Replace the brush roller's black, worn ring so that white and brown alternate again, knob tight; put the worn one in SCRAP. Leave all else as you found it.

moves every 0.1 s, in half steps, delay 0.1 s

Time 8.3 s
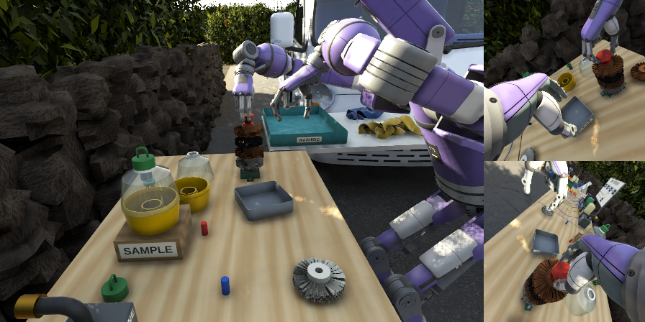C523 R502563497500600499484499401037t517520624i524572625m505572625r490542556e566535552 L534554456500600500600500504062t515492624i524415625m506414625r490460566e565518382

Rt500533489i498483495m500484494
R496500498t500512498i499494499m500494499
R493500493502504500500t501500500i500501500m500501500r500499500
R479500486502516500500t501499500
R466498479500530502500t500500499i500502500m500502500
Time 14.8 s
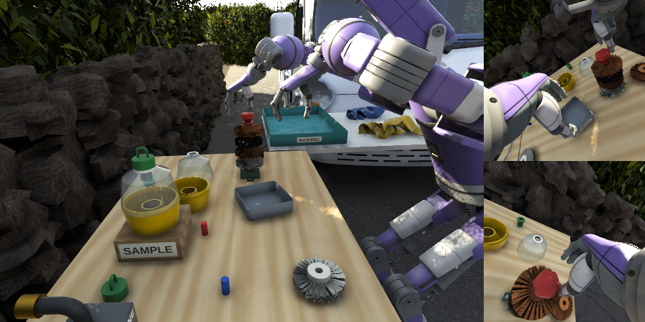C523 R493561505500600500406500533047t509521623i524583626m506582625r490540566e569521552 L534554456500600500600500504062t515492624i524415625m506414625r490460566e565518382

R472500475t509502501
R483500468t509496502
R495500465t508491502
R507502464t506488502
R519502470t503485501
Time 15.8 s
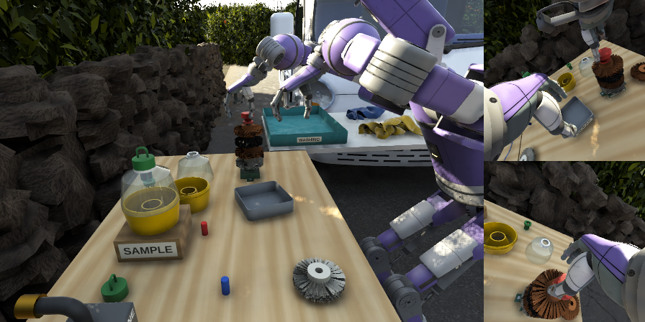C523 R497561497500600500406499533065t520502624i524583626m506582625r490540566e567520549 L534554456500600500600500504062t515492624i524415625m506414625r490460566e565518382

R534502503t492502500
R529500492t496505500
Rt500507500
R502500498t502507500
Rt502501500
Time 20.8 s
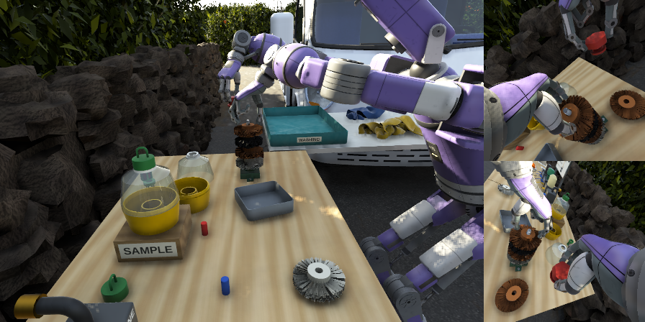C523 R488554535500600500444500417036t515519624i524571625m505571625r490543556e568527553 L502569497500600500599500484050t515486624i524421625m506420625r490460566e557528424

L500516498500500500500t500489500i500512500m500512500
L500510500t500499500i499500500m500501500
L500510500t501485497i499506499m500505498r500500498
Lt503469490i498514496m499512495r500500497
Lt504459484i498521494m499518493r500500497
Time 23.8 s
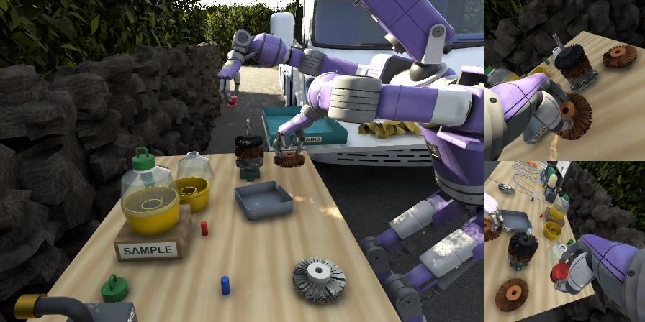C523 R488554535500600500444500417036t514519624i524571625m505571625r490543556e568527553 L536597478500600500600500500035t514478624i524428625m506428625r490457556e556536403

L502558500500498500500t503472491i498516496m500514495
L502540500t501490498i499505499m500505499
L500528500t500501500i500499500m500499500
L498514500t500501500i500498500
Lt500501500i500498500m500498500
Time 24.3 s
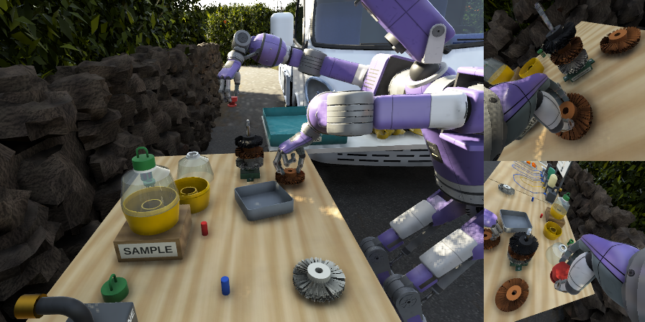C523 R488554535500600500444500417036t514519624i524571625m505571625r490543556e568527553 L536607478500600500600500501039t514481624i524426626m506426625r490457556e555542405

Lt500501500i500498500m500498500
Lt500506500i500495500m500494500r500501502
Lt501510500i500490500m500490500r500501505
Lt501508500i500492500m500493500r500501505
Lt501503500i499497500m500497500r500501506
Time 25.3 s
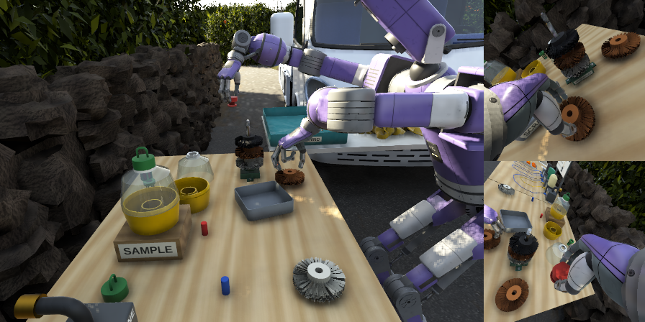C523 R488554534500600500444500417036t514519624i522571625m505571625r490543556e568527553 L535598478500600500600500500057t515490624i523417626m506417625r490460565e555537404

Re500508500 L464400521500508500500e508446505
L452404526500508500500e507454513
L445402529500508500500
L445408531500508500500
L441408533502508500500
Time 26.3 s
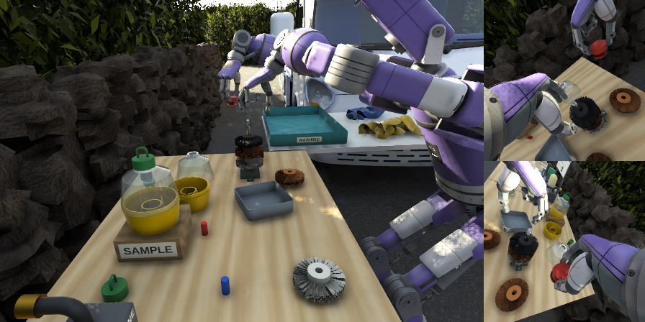C523 R488554535500600500444500417036t514519624i522571625m505571625r490543556e568528553 L507555495501600500599499486057t515489624i523417626m506417625r490460566e560519422

L466532517500504502500
L483564509500504500500
Rt503542484i498476493m501478491 L494578503
L498578500
L500572500
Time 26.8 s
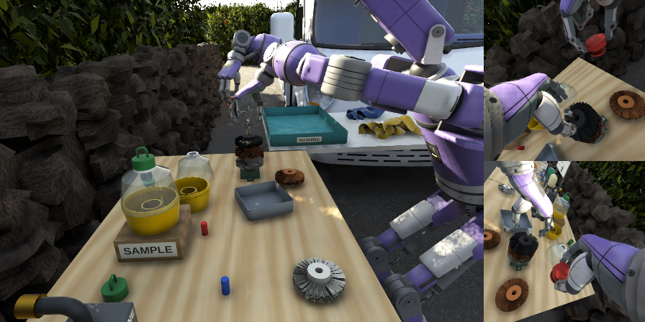C523 R488554534500600500444500417036t514519624i523571626m506571625r490543556e568528553 L502569497501600500599499484057t515489624i523417626m506417625r490460566e558528424

L500562500t500496500i500503500m500503500
L500550498t500491500i500508500m500509500e497516492
L502536498t500488500i500511500m500512500e499508494
L500516500t500489500i500512500m500512500e500506496
L502508502500500500500t500490500i500506500m500505500
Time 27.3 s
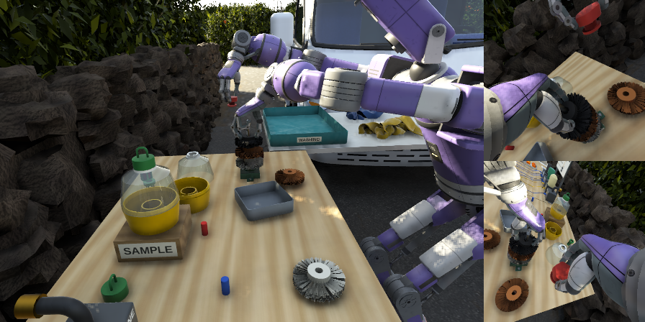C523 R488553534500600500444500417036t513519624i523571626m506571625r490543556e568528553 L502580497500600500599500484039t515481625i524426626m506427626r490460566e557532423

Lt500500499i500502499m500501499
Lt501482496i499509498m500509497r500500498
Lt503467489i498517495m499516494r500500497
Lt505458483i498522493m499521492r500500497
Lr500500497
Rt506542484m499479491 Lt505458483i498523493m500521491r500500497
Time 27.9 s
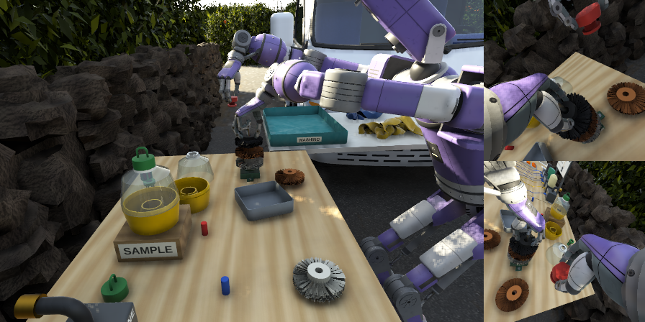C523 R488554534500600500444500417036t513519624i523571626m506571625r490543556e568528553 L502580497500600500599500484035t515478624i524428625m506429625r490460563e557532423

L500502500r500500497
L500484500r500500497
L502462502
L502440502t505463486i497520494m498519493r500499497
L502432500t504471491i497516496m498515495
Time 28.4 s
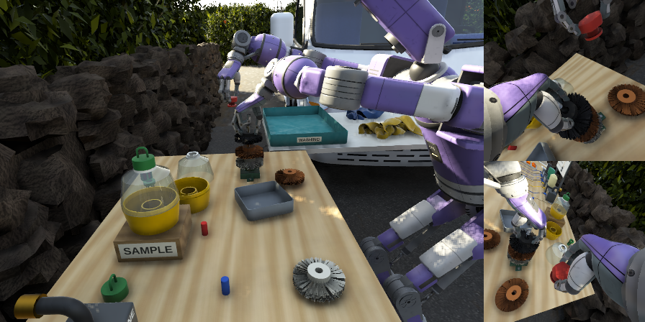C523 R488554534500600500444500417036t514519624i523571626m505571625r490543556e568528553 L502573497500600500599500484035t514478624i525428625m507429625r490459558e557529423

L500426502t505469490m499516495
L500428500t504473492i497515496m500514495r500499499
L500426500e513462513
L500426498t504470491i498517496m500515495r500499499e515460511
L503436490500498500500t504465488i498520495m500518494e512466505
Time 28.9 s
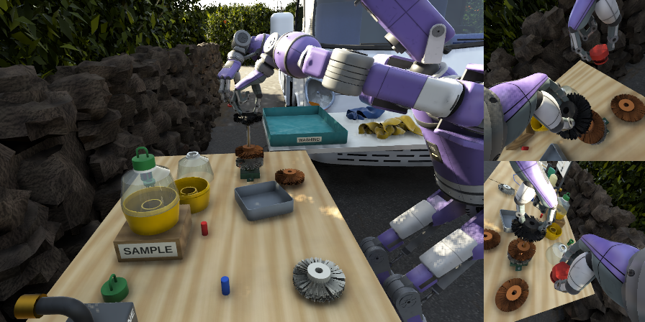C523 R488554535500600500444500417036t514519624i523571626m505571625r490543556e568528553 L502554497500600500599500484035t516479624i523428625m506429625r490458556e560520426

L504452474500496500500t504459483i498523493m499520492e505476484
L506486450500496500500e496488449
L508520428500494500500t504460484i497522493
L509544415500494500500t504461485
L512552409500494500500
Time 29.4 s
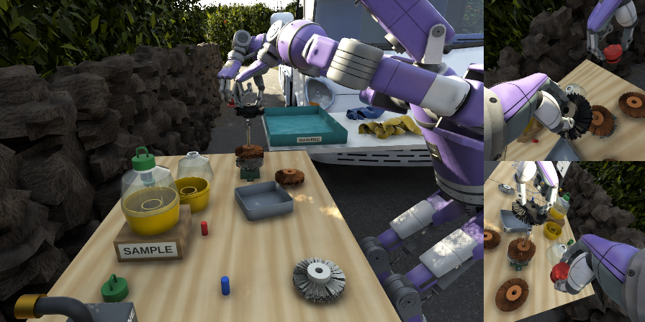C523 R488554534500600500444500417036t514519624i523571626m505571625r490543556e568528553 L504553483500600500599500488035t516479624i523428625m505430625r490457556e559519412

L514560409500492500500t503462486i498521494m500518493
L514560413500492498500t503463486e506526412
L513564415498492498500i498520494e511526417
L511568417498494498500t503464487m500517493e513532423
L511570421500494500500e517534425
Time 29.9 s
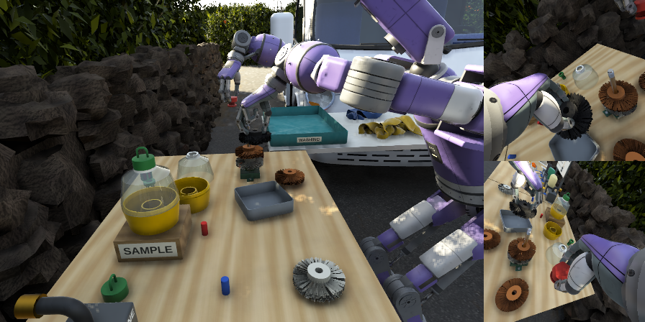C523 R488554534500600500444500417036t514519624i523571626m505571625r490543556e568528553 L507569461500600500600500494035t516479624i523428625m505430625r490457556e560527389

Rt504543483m500478491 L511574423500492500500
L510574429500492498500
L510576435498494498500
L507560448498496498500
L505540466500496500500
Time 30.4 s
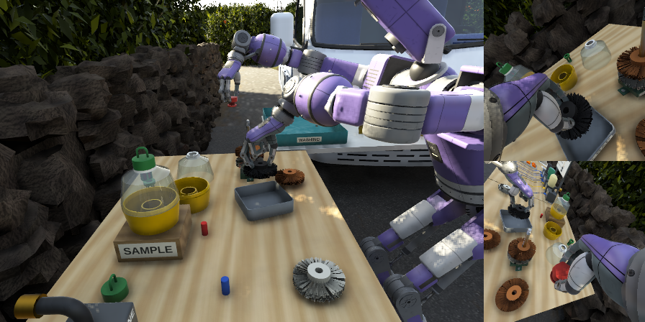C523 R488554534500600500444500417036t514519624i523571626m505571625r490543556e568528553 L509588443500600500600500500035t516479624i523428625m505430625r490457556e565536373

L503518484
hold
hold
L498502500
L498514500
L500530498t502464487e500508498
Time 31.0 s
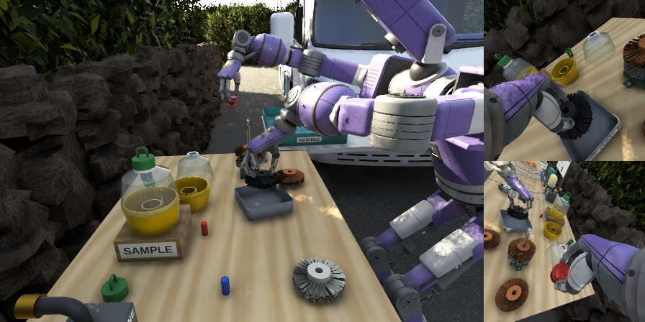C523 R488554535500600500444500417036t514519624i523571626m505571625r490543556e568528553 L509590441500600500600500501035t516479624i523428625m505430625r490457556e566539372

L500546498
L500552500
L500550500
L500540500t502472492i499515497m500513496
L500530500t500490498i500505499m500505499
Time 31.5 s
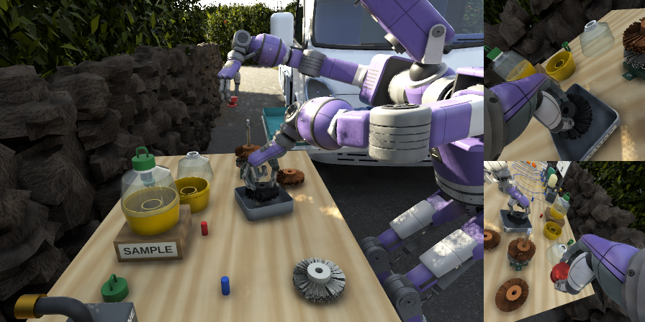C523 R488554535500600500444500417036t514519624i523571626m505571625r490543556e568528553 L509602441500600500600500501035t515479624i523428625m505429625r490457556e565544372

L500522500t500501500i500499500m500499500
Lt500501500
Lt500501500i499498500m500498500
Lt500501500i500498500m500498500
Lt500505500i500494500m500495500r500501502
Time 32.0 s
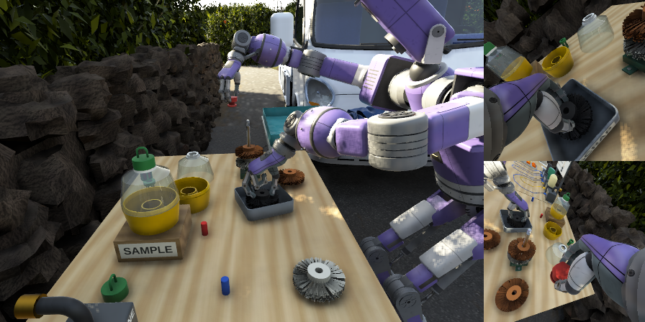C523 R488554534500600500444500417036t514519624i523571626m505571625r490543556e568528553 L509606441500600500600500501041t515482624i523425626m505427626r490457556e565546372

L500500500t500510500i500490500m500490500r500501505
Lt500507500i500493500m501492500r500501506
Lr500501506
L500494500i501499500m501498500r500501505
L500474500t501501500i501499500m500498500r500501504e500480500
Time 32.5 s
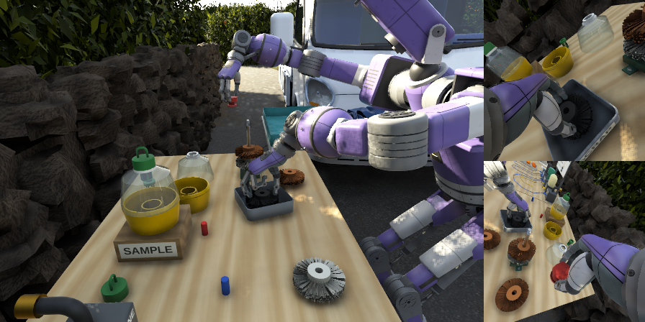C523 R488554534500600500444500417036t514519624i523571626m505571625r490543556e568528553 L509606441500600500600500501058t514490624i523417626m506417626r490459564e565546372

L503452494
L506440476
L512448451
L519468419
L527492398e565494421
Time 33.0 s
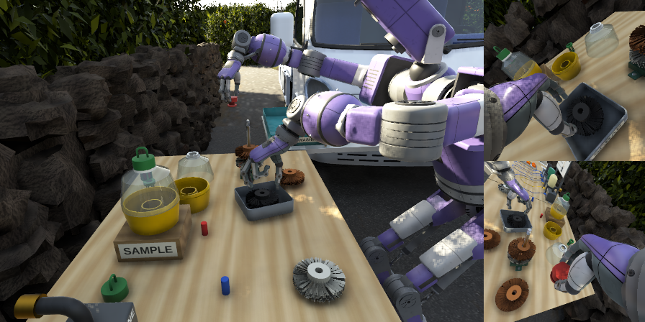C523 R488554535500600500444500417036t514519624i523571626m505571625r490543556e568528553 L512594431500600500600500501060t515491625i524416626m506416626r490460566e571540364

L530504386e577496418
L530504388
L530504386
L528504388
L528504388
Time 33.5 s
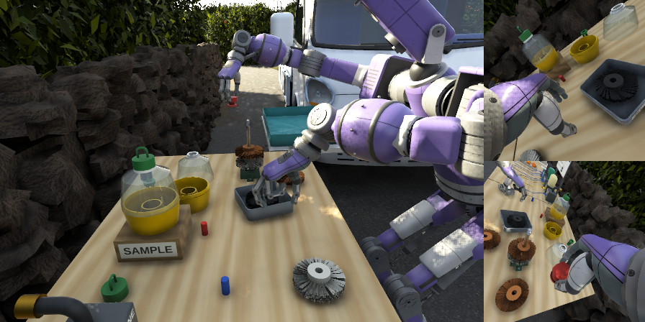C523 R488554535500600500444500417036t514519624i523571626m505571625r490543556e568528553 L519595402500600500600500501060t515491625i524416626m506416626r490460566e593541344

L528504390
L530504388
L530504388
L528504392
L525504398
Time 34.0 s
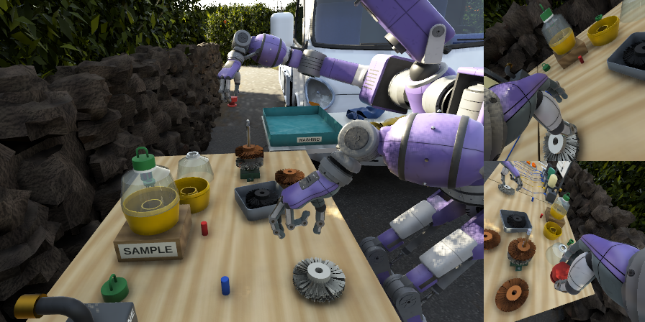C523 R488554534500600500444500417036t514519624i523571626m505571625r490543556e568528553 L526596373500600500600500501060t515491625i524416626m506416626r490460566e616544335

L521504420
L515502445
L506500472
hold
hold
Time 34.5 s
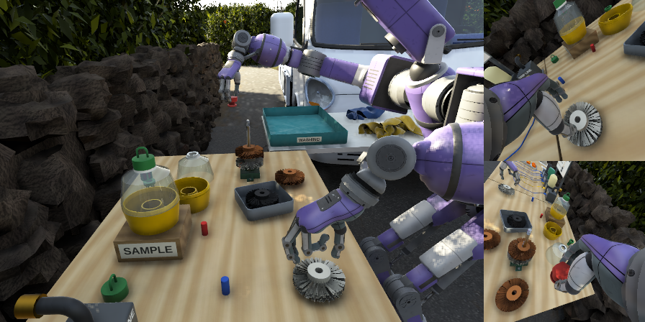C523 R488554535500600500444500417036t514519624i523571626m505571625r490543556e568528553 L529596360500600500600500501060t515491625i524416626m506416626r490460566e624544333

L508516505t500499500m500501500
L516530505t500496500i500501500m500502500
L516542503t500492499i499503499m500504499r500500498
L508546503t500496500i500502500m500502500r499500500
L502540502t501483498i499509499m500509498r500500499
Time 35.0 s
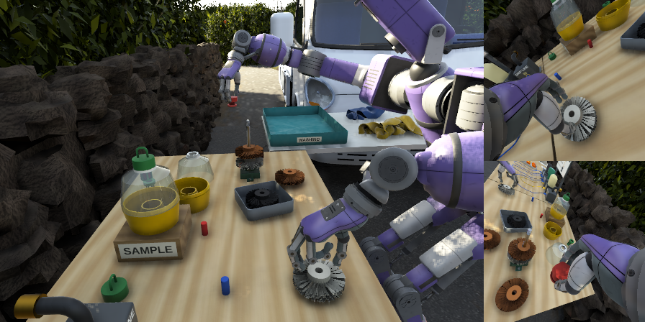C523 R488554534500600500444500417036t514519624i523571626m505571625r490543556e568528553 L532604361500600500600500501051t515485624i523418625m506419625r490460565e625545333

L500530500t500497500i500504500m500504500r500500501
L500518500t499495500i500508500m500508500
Lt500496500i500503500m500502500
Lt501478495i499510499m500509498r500499498
Lt504463486i498517496m500516494r500500497
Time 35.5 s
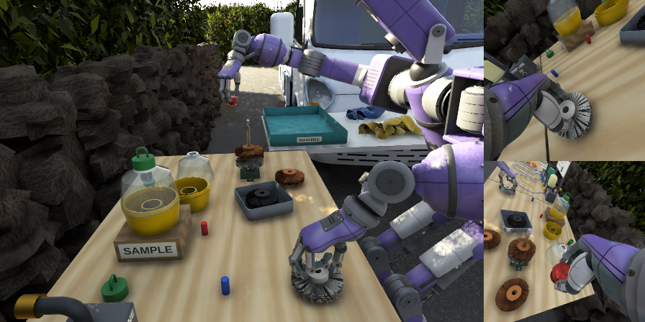C523 R488554535500600500444500417036t514519624i523571626m505571625r490543556e568528553 L531607361500600500600500501038t516477624i523425625m506425625r490460565e625546333

Lt504461484i498520495m500518494r500500497
Lt504460483i498522494m499521493r500500497
Lr500500497
Lt504462483i498523494r500500497
L502502500r500499497
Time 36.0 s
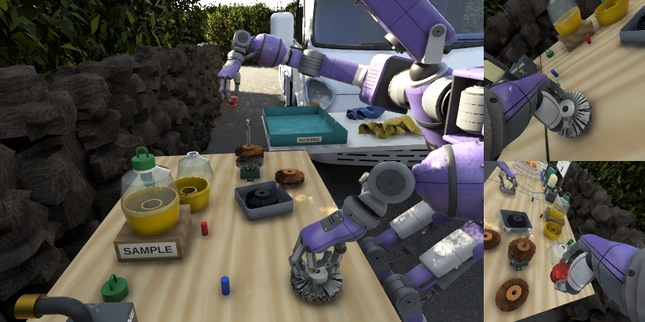C523 R488554535500600500444500417036t514519624i523571626m505571625r490543556e568528553 L531607361499600500600501501035t515475624i524425625m505425625r490460560e625546333

L502484500
L500462502r500499498
L494434520500502500500
L490422543t505462483r500499498
Re500500498 L484430573500504500500e457482506
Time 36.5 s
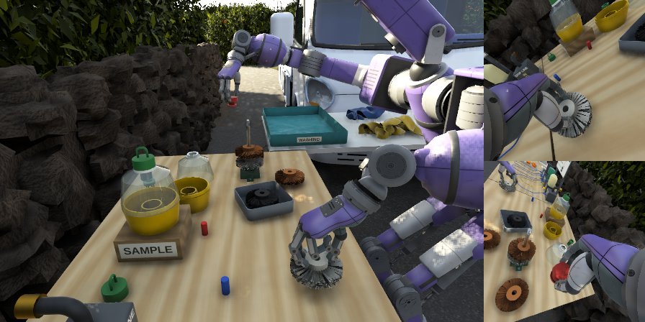C523 R488553534500600500444500417036t514519624i523571626m505571625r490543556e568528553 L531596365500600500600500500034t515475624i525425625m505426625r490458557e623544333

L480452591500504500500
L477460600500504500500
L477464604500504500500
L475462604500504500500
Re500500500 L477462602500504500500e417472535
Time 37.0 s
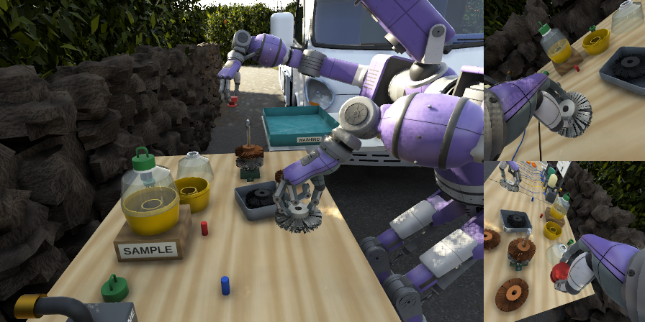C523 R488554534500600500444500417036t514519624i523571626m505571625r490543556e568528553 L525585391500600500600500497034t516475624i525425625m505426625r490457556e605540338

L477460604500504500500e416468541
Rt504542484i498477493 L477462602500504500500e417466549
L477462604502504500500
L477462604502504500500
L477462602500504500500
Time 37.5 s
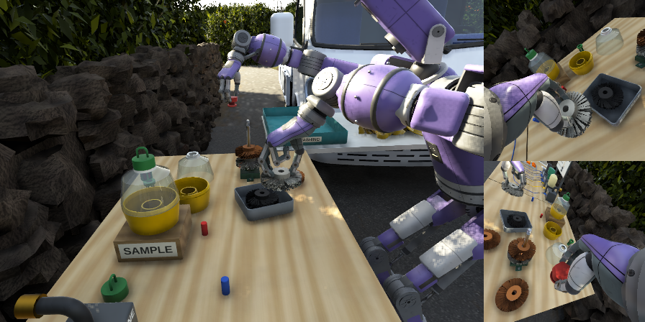C523 R488554535500600500444500417036t514519624i524571626m506571625r490543556e568528553 L520575418500600500600500494034t516475624i525425625m505426625r490457556e584532351

L477460604e429468576
L477462602500504502500e439464579
L477462604e445466581
L477462602500504500500e450470586
L477462604502504500500e454472594
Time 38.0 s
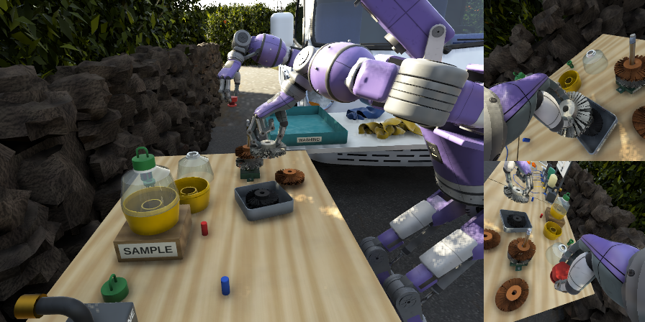C523 R488553534500600500444500417036t514519624i524571626m506571625r490543556e568528553 L514565445500600500600500491034t516475624i525425625m505426625r490457556e568523373

L477462604500504500500e462476595
L477462602500504502500i496524493m501520493r500499500e469474598
L477462602
L477460604502504502500
L477462604
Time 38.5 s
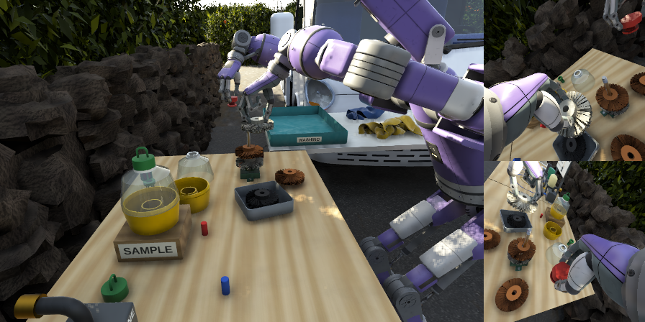C523 R488553534500600500444500417036t514519624i524571626m506571625r490543556e568528553 L508555472500600500599500487034t516475624i524425625m505426625r490457556e560517399

L477464602500504500500
L478470596500504500500e505488609
L480482589502504502500e509490599
L487508559e505504563
L493532534502502502500
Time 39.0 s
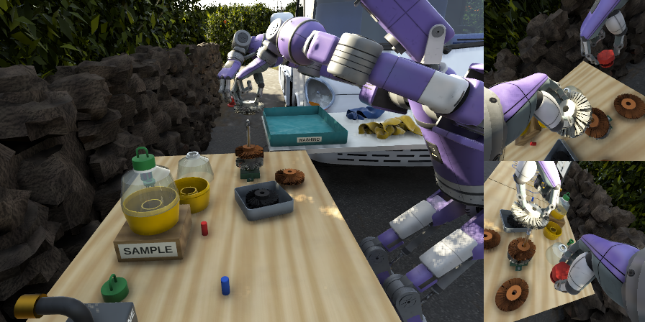C523 R488554535500600500444500417036t514519624i524571626m506571625r490543556e568528553 L504550495500600500599500484034t516475624i524425625m505426625r490457556e561516424

L495538510
L498530504
L500524500
L500522500
hold
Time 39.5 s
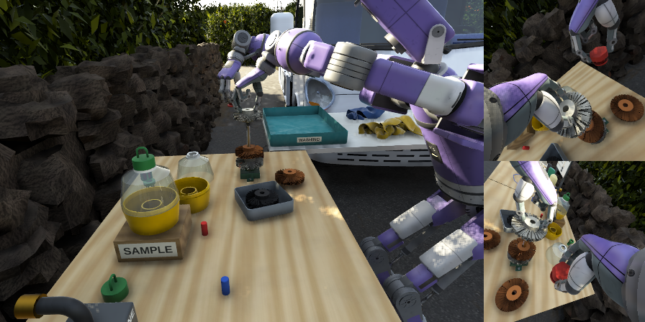C523 R488554534500600500444500417036t514519624i524571626m506571625r490543556e568528553 L503558497500600501599500484034t516475624i524425625m505426625r490457556e560520424

L500504500
hold
hold
L500520500
Rt505542484i498478493m500479491 L500540500
L500558500
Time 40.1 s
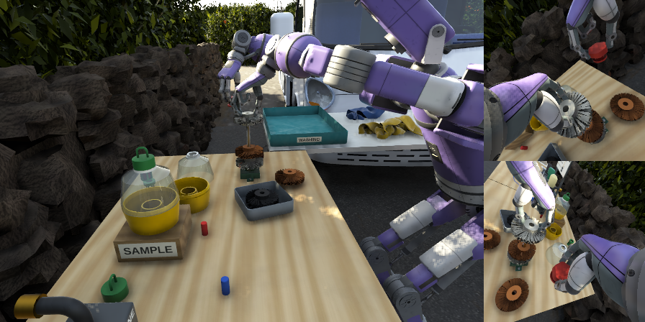C523 R488554534500600500444500417036t514519624i524571626m506571625r490543556e568528553 L503562497500600501599500484034t516475624i524425625m505426625r490457556e559522424

L500562500
L500564500e492524495
L500558502498500500500t503470489i497518496m500515495
Rt506541484 L502548502t501489498i499506499m500505499
L502534502t500501500i500499500m500499500e494528499
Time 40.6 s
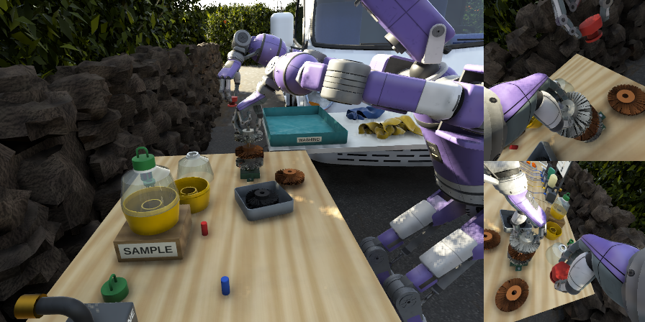C523 R488554534500600500444500417036t514519624i525570626m507571625r490543556e568528553 L503578497500600500599500484036t516476624i524425625m505426625r490457556e557529423

L502516500t500501500e496526496
Lt500501500i500498500m500498500e496518500
Lt501501500i500498500m500498500
L500498500t501506500i500495500m501495500r500501501
Lt500513500i500490500m501490500r500502505
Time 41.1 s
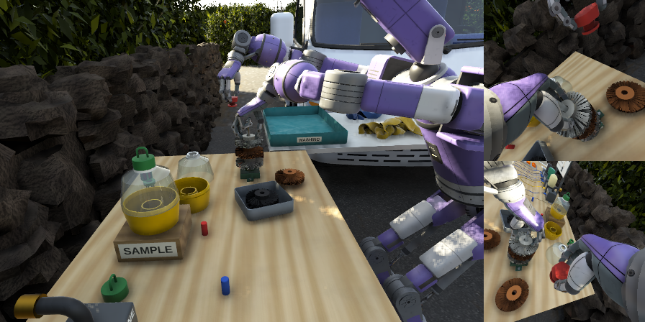C523 R488554535500600500444500417036t515519624i525570626m507571625r490543556e568528553 L503579497500600500599500484043t516479624i524421625m505421625r490457556e556532422

Lt499511500i500493500m501492500r500501505
Lt499506500i500498500m501497500r500501505
L500494500t499503500r500501505
L500476500m500502500
L500456500t500501500r500501503
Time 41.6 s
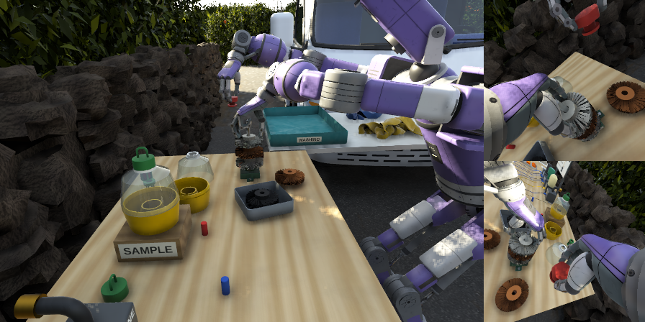C523 R488554534500600500444500417036t515519624i525570626m507571625r490543556e568528553 L503577497500600500599500484061t515490624i524415625m506415625r490459564e557532423

L500442500
L500432500
Rt506541484 L500428500
L502428498500498500500e511462509
L508436495e512460501
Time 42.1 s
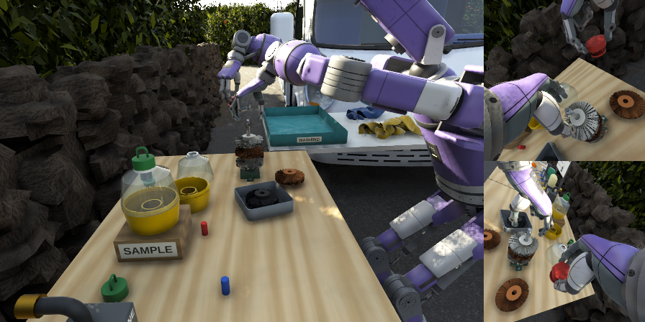C523 R488554534500600500444500417036t516519624i525571626m507571625r490543556e568528553 L503561497500600500599500484060t515491624i524415625m506416625r490460566e559524424

L521452488500496500500
L538484477500494500500
L553520470500494500500
L561552465500492500500
L563572465500492498500
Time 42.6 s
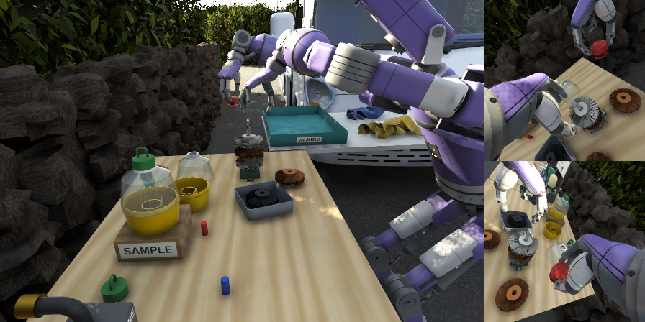C523 R488554534500600500444500417036t516519624i525571626m507571625r490543556e568528553 L514560491499600500599501489060t515491624i524415625m506416625r490460566e558521415

L559582467500492498500
L555586469500492498500e493528465
L553588470500492498500
L551590470500492500500
L549590472498492500500
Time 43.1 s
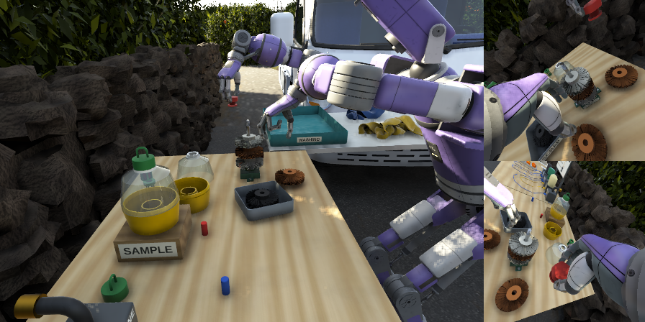C523 R488554535500600500444500417036t516519624i525571626m507571625r490543556e568528553 L528582482499600501600501497060t515491624i524415625m506416625r490460566e556529405

L544582476498492498500e495536488
L536564483500494498500e497528492
L525544486e499518494
L511520493e500506500
Le500502500
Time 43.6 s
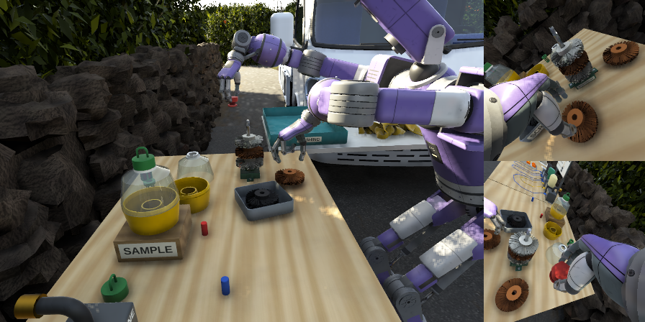C523 R488553534500600500444500417036t516519624i525571626m507571625r490543556e568528553 L536596478500600500600500501060t515491624i524415625m506416625r490460566e556536403

hold
hold
L500516500
L500534500t500499500i500502500m500501500
L500544500t500495500m500502500
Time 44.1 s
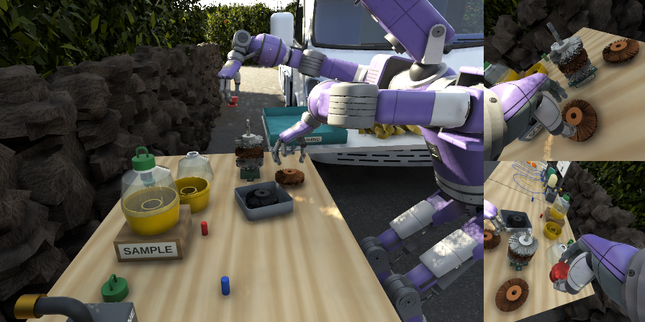C523 R488554534500600500444500417036t516519624i525571626m507571625r490543556e568528553 L536599478500600500600500501060t515491624i524415625m506416625r490460566e555538403

L500544500t500497500i500502500
L502538498t500493500i500507500m500507500
L500528498t500489500i500512500m500512500
L500514500t500489500i500512500m500512500
L500506500t500490500i500511500m500511500
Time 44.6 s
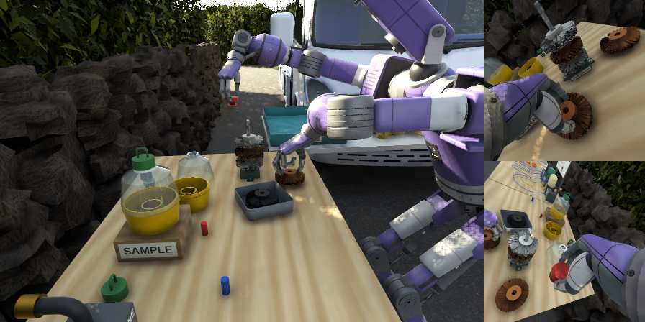C523 R488553534500600500444500417036t516519624i525571626m507571625r490543556e568528553 L536607478500600501600500501039t515481624i524426626m506427625r490460566e555543404

Lt500499500i499502500m500501500
Lt501483496i498508498m500508497r500500499
Lt503467489i498516495m500515494r500500497
Lt505458483i498521493m499519492
Lt505460484m499519492r500500497
Lt505458483i497524493m499522491r500500497
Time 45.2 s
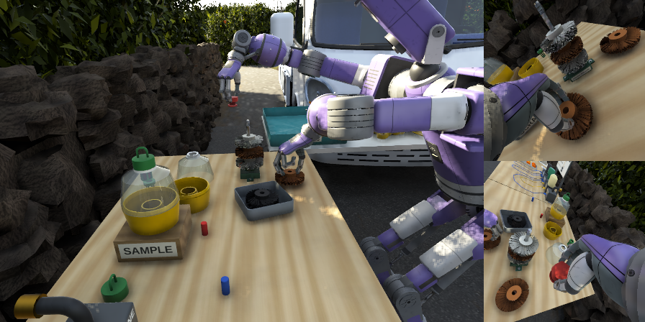C523 R488554534500600500444500417036t516519624i525571626m507571625r490543556e568528553 L536607478500600501600500501035t515478624i524428625m505429625r490460563e555543404

L500502500t505459483
L500486500r500500497e500484500
L500462500e502468502
L494430503500502500500t505460484i497522493m500520492r500499497
L485406509500504500500t504462485m500519493
